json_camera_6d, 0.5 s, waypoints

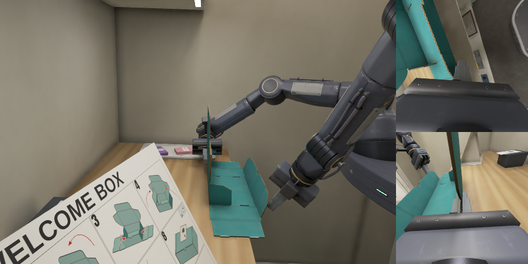R 33 97 1025, -1 44 -90, -100 -1 1, 3. L 204 197 799, -39 71 59, 73 63 -26, 0. Base. Camera 1222, 4 -97 -26
{"right": {"position": [0.033, 0.097, 1.025], "rotation": [0.003, -0.898, -0.439, -1.000, -0.008, 0.009], "gripper": 0.003}, "left": {"position": [0.204, 0.197, 0.799], "rotation": [0.555, -0.327, 0.765, 0.734, 0.626, -0.265], "gripper": 0.000}, "base": [0.000, 0.000, 0.000]}

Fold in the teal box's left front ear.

{"right": {"position": [0.033, 0.098, 1.024], "rotation": [0.009, -0.899, -0.438, -1.000, -0.014, 0.008], "gripper": 0.000}, "left": {"position": [0.148, 0.195, 0.798], "rotation": [0.689, -0.229, 0.687, 0.652, 0.609, -0.451], "gripper": 0.000}, "base": [0.000, 0.000, 0.000]}
